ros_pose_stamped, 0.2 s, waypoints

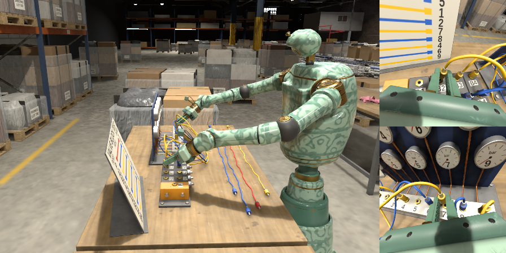R 690 -298 115, 77 28 -57, 35 -94 0, 15. L 734 284 113, 78 -28 -55, -32 -95 2, 15. Base. Camera 688 1447 610, -4 -96 -28, -100 4 1
right_pose: {position: {x: 0.6900, y: -0.2980, z: 0.1149}, orientation: {x: -0.873, y: -0.157, z: -0.455, w: 0.080}}
right_gripper: {position: 0.0151}
left_pose: {position: {x: 0.7336, y: 0.2836, z: 0.1132}, orientation: {x: 0.871, y: -0.139, z: 0.464, w: 0.085}}
left_gripper: {position: 0.0151}
base: {forward: 0.0000, left: 0.0000, turn_left: 0.000}

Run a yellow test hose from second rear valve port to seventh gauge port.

right_pose: {position: {x: 0.6914, y: -0.2981, z: 0.1017}, orientation: {x: -0.871, y: -0.158, z: -0.456, w: 0.084}}
right_gripper: {position: 0.0003}
left_pose: {position: {x: 0.7344, y: 0.2835, z: 0.1013}, orientation: {x: 0.871, y: -0.135, z: 0.466, w: 0.083}}
left_gripper: {position: 0.0002}
base: {forward: -0.0001, left: 0.0000, turn_left: 0.000}
